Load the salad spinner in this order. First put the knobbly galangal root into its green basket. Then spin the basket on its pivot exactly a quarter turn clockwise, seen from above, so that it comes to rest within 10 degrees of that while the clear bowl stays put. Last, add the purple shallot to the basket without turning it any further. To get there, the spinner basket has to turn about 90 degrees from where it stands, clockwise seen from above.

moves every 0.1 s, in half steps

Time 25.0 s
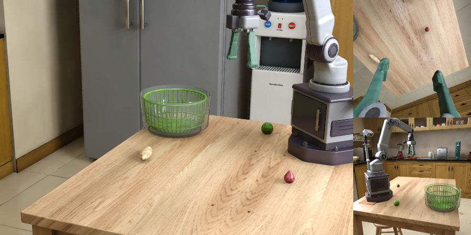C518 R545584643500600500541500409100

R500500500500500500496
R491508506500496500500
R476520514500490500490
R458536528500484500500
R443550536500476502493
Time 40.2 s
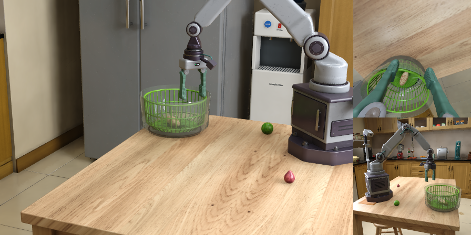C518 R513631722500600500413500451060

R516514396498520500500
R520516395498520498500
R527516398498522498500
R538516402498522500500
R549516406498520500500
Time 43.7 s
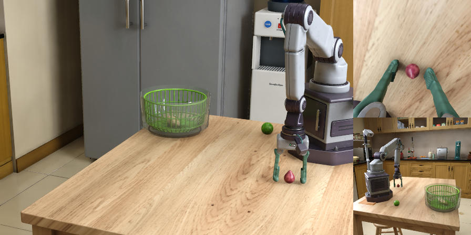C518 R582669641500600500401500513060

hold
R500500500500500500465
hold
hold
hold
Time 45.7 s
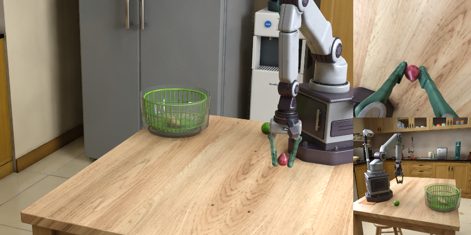C518 R576656646500600499401500517025

R423454558502514500500
R419460559502514500500
R417462559500514500500
R415462559500514500500
R415462561500514502500
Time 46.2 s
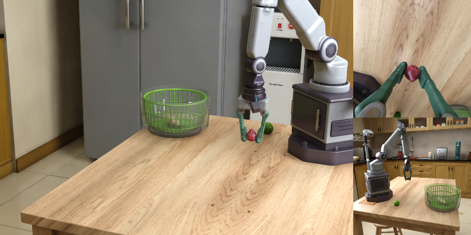C518 R554644662500600499405501530025

R415464561502516502500
R417464561502516502500
R420464565502514502500
R421466571500516500500
R426470576500518500500
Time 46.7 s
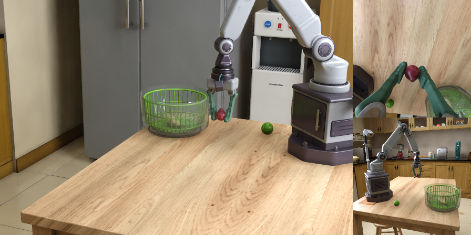C518 R532634680500600499410501544025

R431474581502518502500
R436478586502520502500
R442480589502522500500
R449484594502522500500
R454486597502522502500
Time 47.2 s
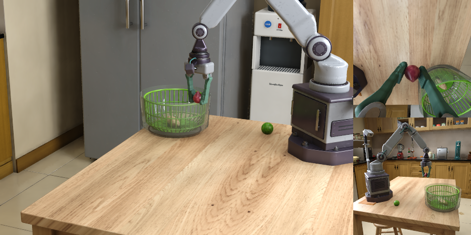C518 R515628704500600499420501560025

R460490600500524502500
R467494603500524502500
R476498606502524500500
R480502607502524500500
R484504606502524500500
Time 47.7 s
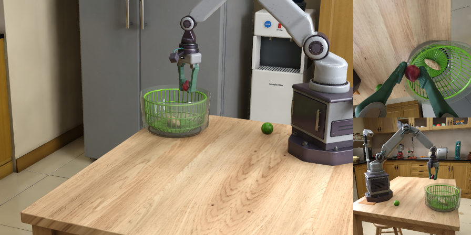C518 R507627732500600499436501577025

R490506605502524500500
R495508600502524502500
R498510592502522502500
R500508569500516500500
R500506547500510500500
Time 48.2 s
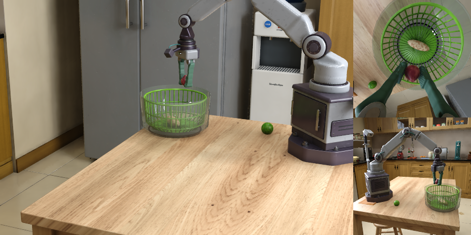C518 R506629758500600499453501588025

R500502524
hold
hold
hold
hold
R500522498
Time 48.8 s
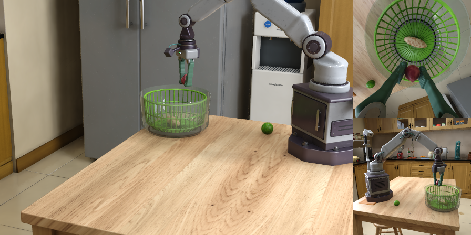C518 R506629761500600500455500589025

R502546500
R502572500
R502588500
R502594500
R500588500
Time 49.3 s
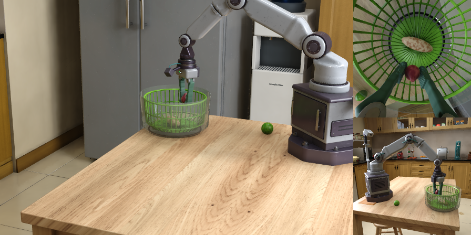C518 R507649761500600499455501589025

R500574500
R500558500
R500540500
R500524500
R500510500
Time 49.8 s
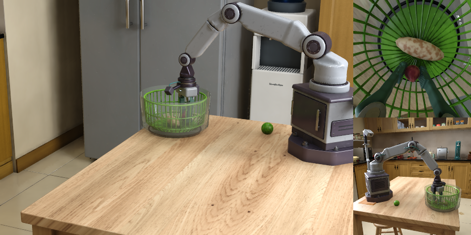C518 R507663761500600500455500589025

R500504500
hold
hold
R500498500500500500527
hold
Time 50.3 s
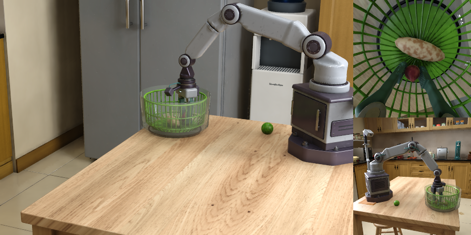C518 R506664761500600500455500589031

hold
hold
R500498500
R500486500
R500468500
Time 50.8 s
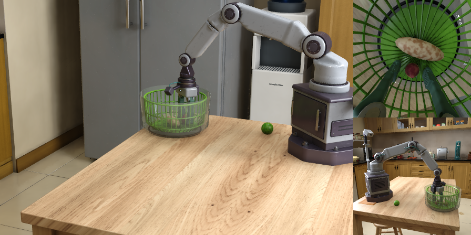C518 R507662761500600500455500589052

R500444500
R500424500
R500412500
R500406500500500500506
R500406500
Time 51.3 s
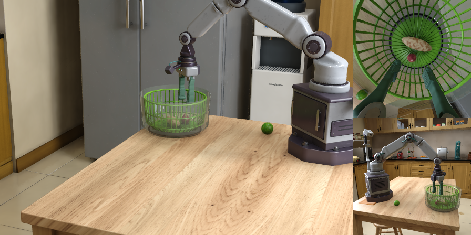C518 R507641761499600500455500589056

R500408500500500498528
R500414500
R500424500500500500532
R500444500
R500462500
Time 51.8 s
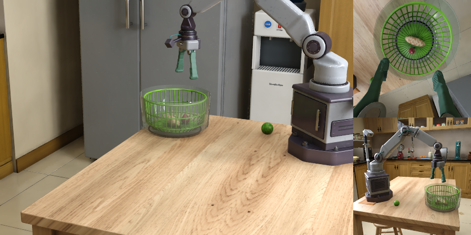C518 R507620761499600500455500589100

R500480500
hold
hold
hold
hold
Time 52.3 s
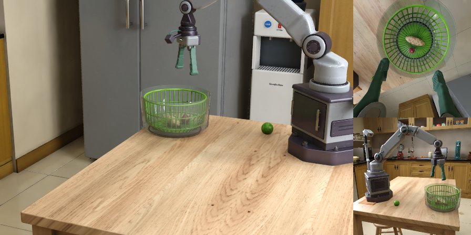C518 R507617761499600500455500589100

hold
hold
hold
hold
hold
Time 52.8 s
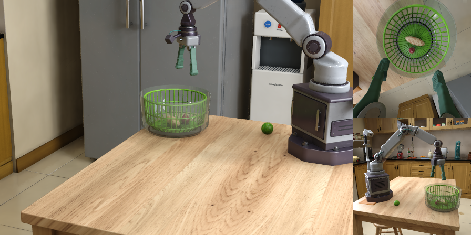C518 R507617761499600500455500589100

done
